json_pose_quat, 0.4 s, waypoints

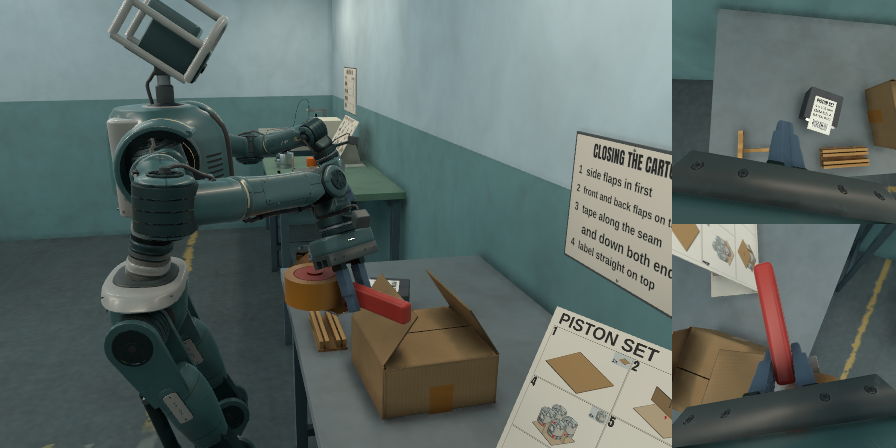R 386 -421 263, 24 -34 -91, -81 -59 1, 22. L 472 247 284, 48 -9 -87, -18 -98 0, 0. Base. Camera 234 -1321 667, 12 95 -28, 99 -13 -1
{"right": {"position": [0.386, -0.421, 0.263], "rotation": [0.099, 0.871, -0.443, 0.187], "gripper": 0.022}, "left": {"position": [0.472, 0.247, 0.284], "rotation": [0.024, 0.963, -0.085, 0.253], "gripper": 0.000}, "base": [0.000, 0.000, 0.000]}

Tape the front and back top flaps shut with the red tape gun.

{"right": {"position": [0.436, -0.416, 0.276], "rotation": [0.058, 0.898, -0.365, 0.239], "gripper": 0.000}, "left": {"position": [0.478, 0.177, 0.286], "rotation": [0.031, 0.943, -0.178, 0.281], "gripper": 0.040}}
